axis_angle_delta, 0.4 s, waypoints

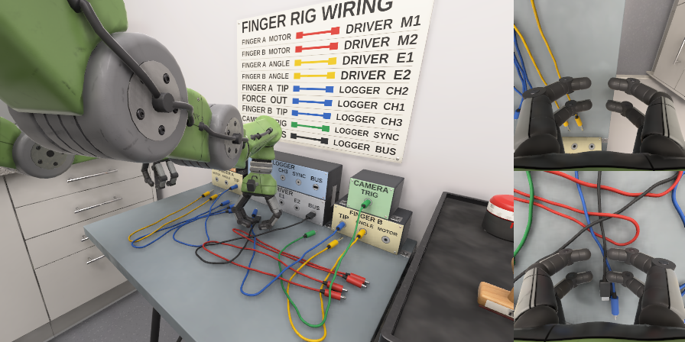R 548 -13 4, -24 -11 -96, -43 90 0, 20, tips 19 -18 130, 18 18 130, -18 17 129, -18 -18 130. L 465 311 61, 0 0 -100, 1 100 0, 21, tips 18 18 131, 18 -19 130, -18 -18 131, -18 18 131. Base. Camera 86 -402 370, 73 61 -32, 65 -76 1

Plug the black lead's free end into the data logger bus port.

right position: 0.0 -0.1 -0.3; rotation: -0.75 -0.64 0.18 0.2; gripper: 1.1; thumb: 0.0 0.5 0.0; index: 0.0 -0.4 0.0; middle: 0.0 -0.3 0.1; ring: 0.0 0.5 0.0
left position: 0.1 0.0 -0.1; rotation: -0.28 0.96 -0.04 0.1; gripper: 2.1; index: 0.0 0.0 0.0; middle: 0.0 0.0 0.0; ring: 0.0 0.0 0.0
base: 0.0 0.0 0.0
